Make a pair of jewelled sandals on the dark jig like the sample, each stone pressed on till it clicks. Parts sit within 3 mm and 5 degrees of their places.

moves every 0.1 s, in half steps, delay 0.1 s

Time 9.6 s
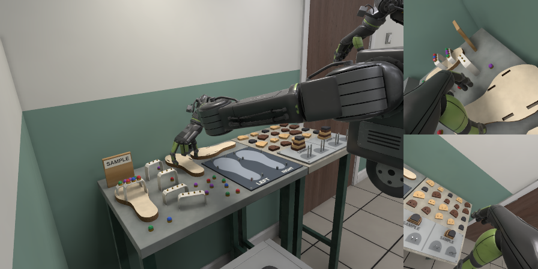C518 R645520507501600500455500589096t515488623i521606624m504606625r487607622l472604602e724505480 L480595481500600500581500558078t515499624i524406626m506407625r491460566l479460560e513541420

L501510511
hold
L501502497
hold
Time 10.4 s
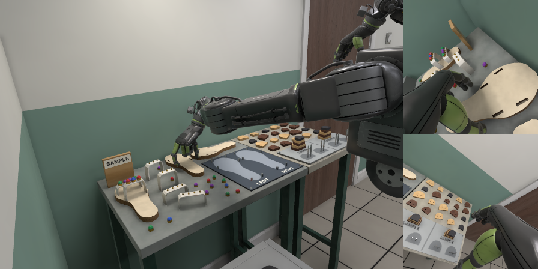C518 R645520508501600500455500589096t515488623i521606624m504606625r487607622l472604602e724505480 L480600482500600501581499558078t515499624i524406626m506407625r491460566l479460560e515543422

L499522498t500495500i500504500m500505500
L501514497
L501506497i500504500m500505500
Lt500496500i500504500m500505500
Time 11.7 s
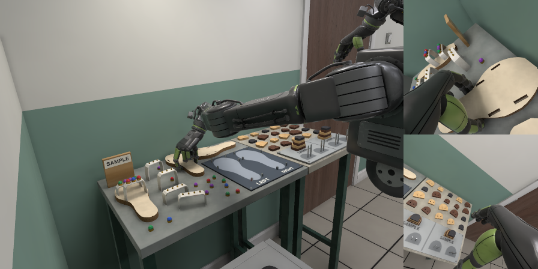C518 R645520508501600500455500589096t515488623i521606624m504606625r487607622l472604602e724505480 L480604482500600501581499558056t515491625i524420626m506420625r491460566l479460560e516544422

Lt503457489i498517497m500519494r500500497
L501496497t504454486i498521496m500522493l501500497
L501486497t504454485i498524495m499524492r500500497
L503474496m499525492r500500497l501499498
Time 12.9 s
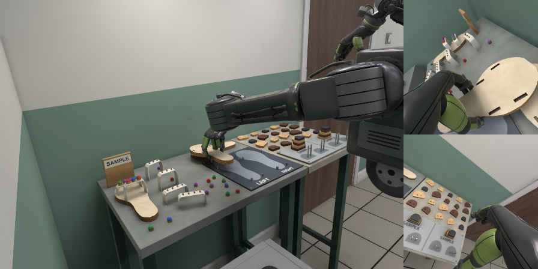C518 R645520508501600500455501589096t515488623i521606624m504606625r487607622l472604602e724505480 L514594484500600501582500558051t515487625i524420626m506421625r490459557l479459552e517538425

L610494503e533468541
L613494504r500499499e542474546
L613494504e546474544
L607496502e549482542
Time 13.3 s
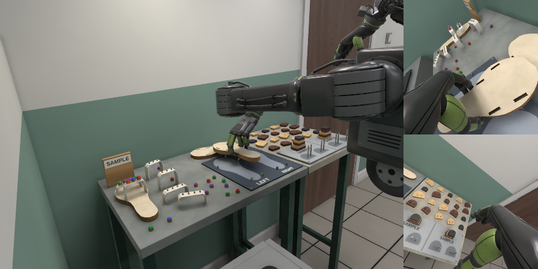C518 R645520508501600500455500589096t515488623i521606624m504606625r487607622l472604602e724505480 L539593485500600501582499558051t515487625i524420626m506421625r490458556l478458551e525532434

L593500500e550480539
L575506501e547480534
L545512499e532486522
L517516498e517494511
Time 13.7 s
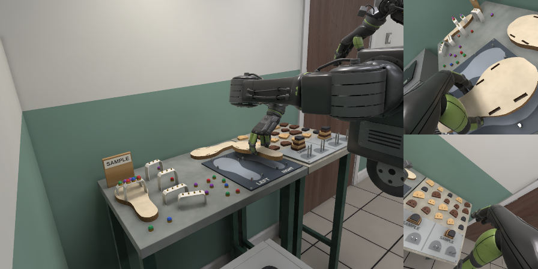C518 R646520508501600500455500589096t515488623i521606624m504606625r487607622l472604602e724505480 L556595486500600501582499558051t515487625i524420626m506421625r490458556l478458551e535529441

L504510498
L499502498
hold
hold
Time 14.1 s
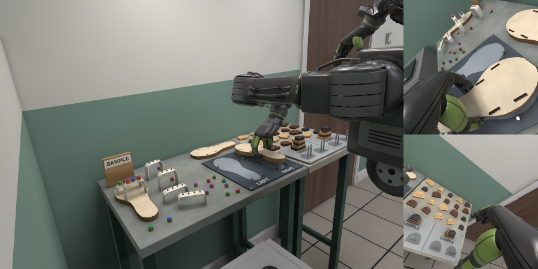C518 R645520508501600500455500589096t515488623i521606624m504606625r487607622l472604602e724505480 L556597486501600501581499558051t515487625i524420626m506421625r490458556l478458551e535528442

L502502499503502501500
L502508499504504503500
L502516499505504504500
L502520499
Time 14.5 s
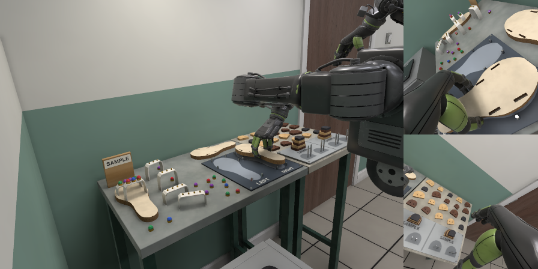C518 R645520508501600500455500589096t515488623i521606624m504606625r487607622l472604602e724505480 L557599486499600503583499556051t515487625i524420626m506421625r490458556l478458551e536530442

L502518499
L499512498
L498506496
hold
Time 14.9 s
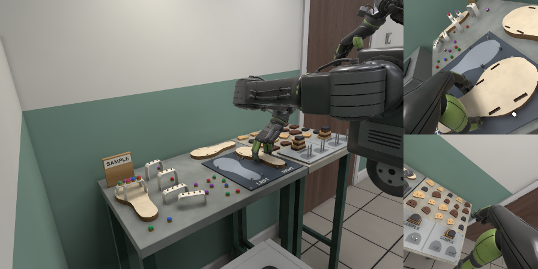C518 R645520508501600500455500589096t515488623i521606624m504606625r487607622l472604602e724505480 L557602487498600504583499556051t515487625i524420626m506421625r490458556l478458551e537531442

hold
L499498498t501476495i499513498m500513497
Lt500501500i500501500m500501500
Lt500502500i500498500m500498500
L501496497t500503500i500495500m500496500
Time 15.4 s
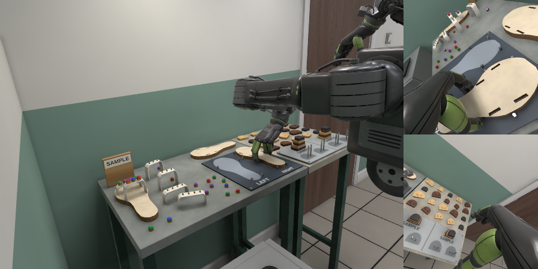C518 R645520508501600500455500589096t515488623i521606624m504606625r487607622l472604602e724505480 L557602487499600504583499556055t515490625i524419626m506420625r490458556l478458551e536531442

Lt500510499i500489500m500489500r500501502l500501501
Lt500511499i500488500m500487500r500503503l500500503
Lt500507500i500495500m500493500r500501506l500501503
Lt500501500l501503504
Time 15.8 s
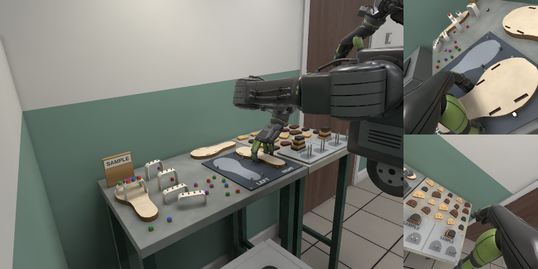C518 R645520508501600500455500589096t515488623i521606624m504606625r487607622l472604602e724505480 L557602487498600504583499556077t515500624i524407626m506408625r490460560l478459554e536531442

Lt500497501i500503500r500500503l501502505
Lt500497500r500500502l500500503
Lt500501500i500498500m500498500r500500502l500499503
L499490498r500500502l500500502
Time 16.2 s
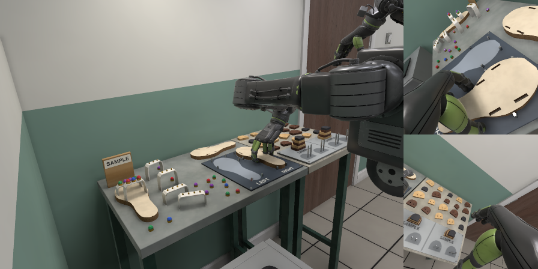C518 R645520508501600500455500589096t515488623i521606624m504606625r487607622l472604602e724505480 L557602487498600504583499556073t515497624i524409626m506409625r490460563l478460558e537531442

L497478499502502499500r500500502
L487466505500510500500m500499500r500500502
L476462515498522501500
L463474529498538501500
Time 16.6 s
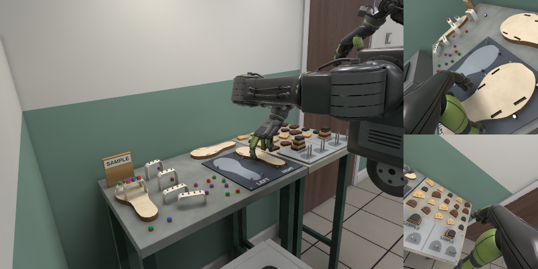C518 R645520508501600500455500589096t515488623i521606624m504606625r487607622l472604602e724505480 L555596489499600503587499549077t515499624i524407626m506407625r490460566l478461560e535527441

L451488540500550500500e481470490
L444496543500554500500
L442496544499556503500
L443498546499558503500
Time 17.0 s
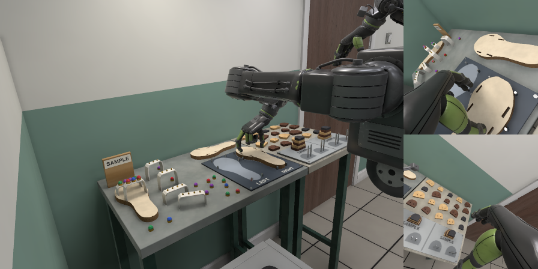C518 R645520508501600500455500589096t515488623i521606624m504606625r487607622l472604602e724505480 L543594498499600503599500511077t515499624i524407626m506407625r490460566l478461560e530522438

L443498546500558500500
L444498543500556500500e469490476
L445498545500556500500e474488477
Re503498496 L445498545500556500500
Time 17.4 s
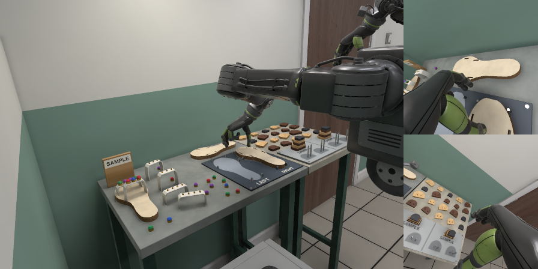C518 R645520508500600500455500589096t515488623i521606624m504606625r487607622l472604602e724505480 L530594509500600502595501468077t515499624i524407626m506407625r490460566l478461560e524520434

L445500545500558500500
L443494546502556499500
L446502542502554499500
L454500538502548499500
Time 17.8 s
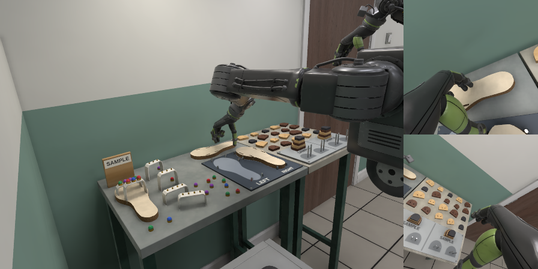C518 R645520508501600500455500589096t515488623i521606624m504606625r487607622l472604602e725505480 L518594519500600501572500431077t515499624i524407626m506407625r490460566l478461560e519521430

L463504529502538499500
L478512518502522499500
L490514507502508499500
L500510500
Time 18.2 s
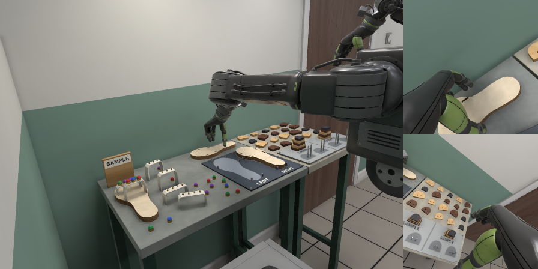C518 R645520508501600500455500589096t515488623i521606624m504606625r487607622l472604602e725505480 L513597524501600501558500419077t515499624i524407626m506407625r490460566l478461560e519525430

hold
L500498496501500502500
L498498496
hold
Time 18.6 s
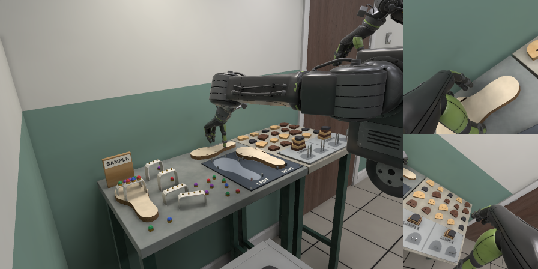C518 R645520508501600500455500589096t515488623i521606624m504606625r487607622l472604602e725505480 L513597524500600501558501419077t515499624i524407626m506407625r490460566l478461560e519526429

L499500498
L499510498499502498500
L498520501
L500524500
L499522498t500494500i500503499m500505500
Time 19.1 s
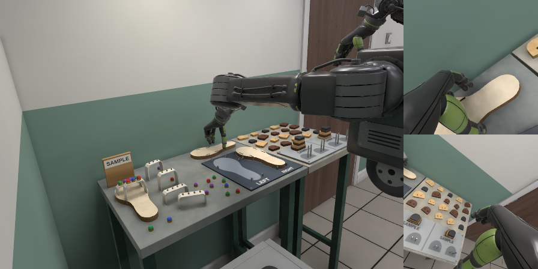C518 R645520508501600500455500589096t515488623i521606624m504606625r487607622l472604602e725505480 L512600524501600501557500418077t515499624i524407626m506407625r490460566l478461560e520528430

L499514498
Lt500494500i500504500m500505500
L501498497500500500500t500495500i500506500m500505500
Lt500495500i500506500m500505500
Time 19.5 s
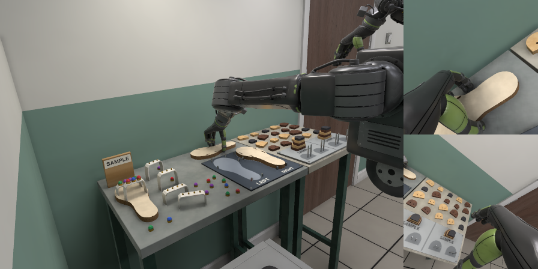C518 R645520508501600500455500589096t515488623i521606624m504606625r487607622l472604602e725505480 L512603524501600501557500418067t515493624i524411625m506412625r490460566l478461560e521530431

Lt500495500i500505500m500505500
L499498498t500495500i500506500m500505500
Lt500496500i500505500m500505500
Lt500501500i500505500m501500500
